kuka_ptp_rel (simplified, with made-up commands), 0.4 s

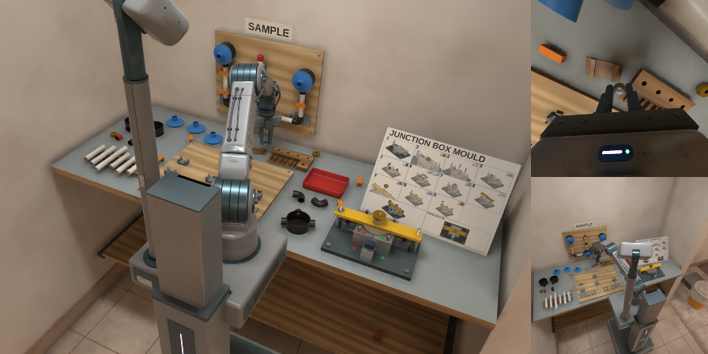R joints -22 54 -9 72 8 55 -25, 668 185 913, 0 -1 -100, 61 -79 1, 23. Torso joints 559. Base. Camera -770 -467 1868, 74 33 -58, 43 -90 4

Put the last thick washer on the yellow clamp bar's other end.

PTP_REL {A1 4.79, A2 -9.36, A3 -2.51, A4 16.09, A5 1.60, A6 -6.64, A7 -0.16}
GRIP(13.9)
